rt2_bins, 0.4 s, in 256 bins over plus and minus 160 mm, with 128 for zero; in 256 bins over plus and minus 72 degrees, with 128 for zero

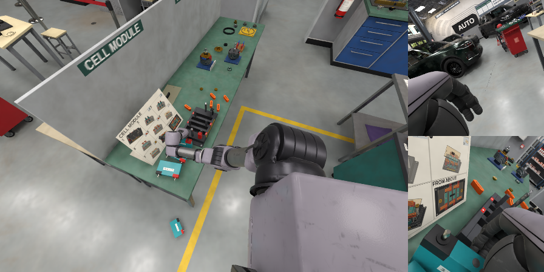R 424 -542 886, 0 0 -100, -5 -100 0, 21, tips 15 28 124, 22 64 125, 5 65 125, -11 40 61, -27 37 55. L 229 275 1049, 30 -14 -94, -95 -10 -29, 42, tips 15 -18 124, 23 -75 125, 5 -75 125, -13 -76 122, -34 -76 109. Base. Camera 173 -67 1779, 10 -51 -86, -98 -19 0

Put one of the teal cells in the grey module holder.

0 128 128 147 128 128 128 238 128 125 129 128 129 129 128 129 129 128 129 125 128 129 127 128 128 128 128 128 128 143 128 128 128 128 128 128 128 128 128 128 128 128 128 128 128 128 128 128
